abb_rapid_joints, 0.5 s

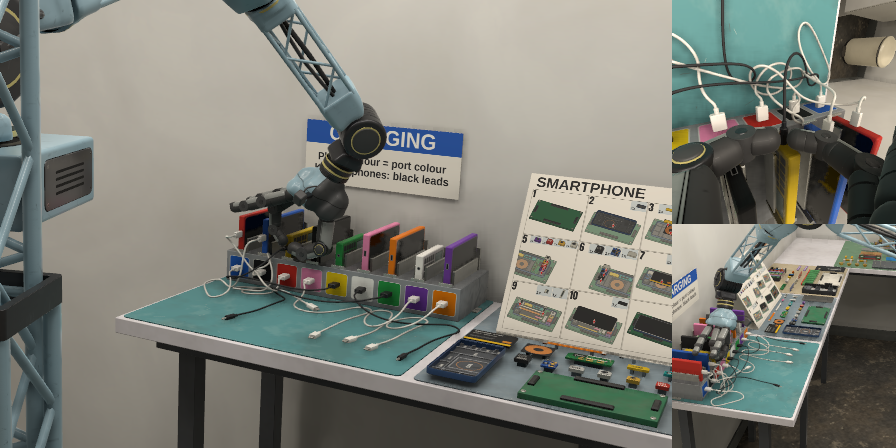R joints 18 66 -20 75 -122 -63 46, 804 -262 90, 17 49 -86, 31 80 52, 5, tips 0 -16 157, 30 121 161, 0 13 161, -30 124 158. Torso joints 644. Camera -939 -542 495, 97 10 -20, 12 -99 5
MoveAbsJ [17.8,65.6,-20.3,75.2,-122.0,-63.3,45.5], vmax, fine, tool0;
g_MoveTo 5.5;
Set_thumb [0.0,-15.6,157.5];
Set_index [30.3,120.7,160.6];
Set_middle [0.0,13.1,160.9];
Set_ring [-30.3,123.6,157.6];
Set_torso [644.4];

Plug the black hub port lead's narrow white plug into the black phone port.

MoveAbsJ [18.9,62.6,-20.6,77.1,-123.7,-64.7,45.1], vmax, fine, tool0;
g_MoveTo 9.7;
Set_thumb [0.0,-17.3,157.5];
Set_index [30.3,124.5,156.3];
Set_middle [0.0,15.4,159.9];
Set_ring [-30.3,124.5,156.6];
